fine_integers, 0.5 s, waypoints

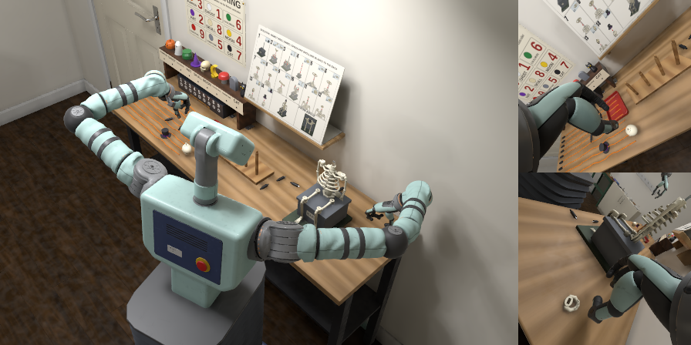R 506 -396 72, -7 1 -100, -1 100 1, 25, tips 13 13 91, 13 65 91, 5 37 63. L 487 403 266, 0 0 -100, -98 18 0, 12, tips 12 -22 105, 13 -57 105, 6 -36 63. Base. Camera -728 -596 1409, 64 35 -68, 49 -87 1
50647,-39595,7159,148,-30758,-176,2547,1305,1300,9052,1326,6522,9116,470,3691,6276,48687,40251,26584,20093,-24121,69,1189,1220,-2208,10470,1287,-5704,10504,551,-3611,6261,0,0,0

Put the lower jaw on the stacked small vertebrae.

50421,-41814,3931,3823,-30613,56,2517,1310,1243,9062,1313,6534,9118,472,3692,6287,48690,40237,26599,20089,-24118,66,1135,1213,-2217,10470,1276,-5690,10499,547,-3636,6218,-4,-20,-4
